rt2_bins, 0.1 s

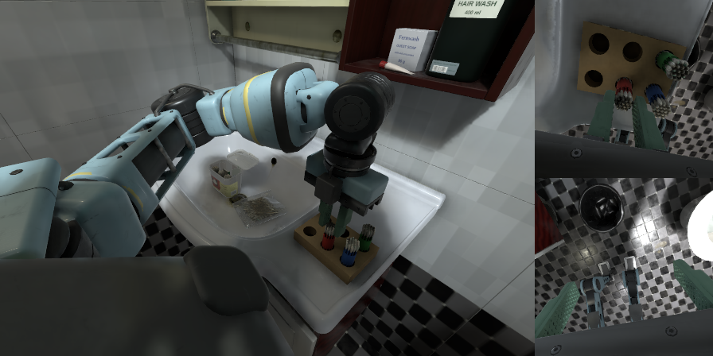R 408 -142 958, 0 0 -100, 0 -100 0, 110. L 436 265 903, -1 0 -100, 16 -99 0, 22. Base. Head 59 36. Camera 192 75 1213, 41 69 -59, 86 -51 0

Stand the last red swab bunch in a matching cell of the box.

0 128 128 128 128 128 128 0 128 128 139 128 128 128 209 128 128 128 128 128
